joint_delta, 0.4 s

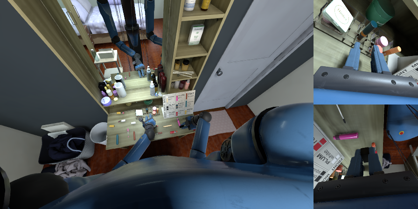R joints 32 -11 108 25 -102 -119, 357 -279 82, 14 40 -90, -99 1 -15, 17. L joints -44 -4 82 -55 -41 -81, 500 -19 65, 85 -7 -52, 18 -89 41, 28. Torso joints 731. Base. Camera 99 -13 893, 52 -10 -85, -19 -98 0

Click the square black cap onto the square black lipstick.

R366420621494615558483 L551493583842426421500 B500500500
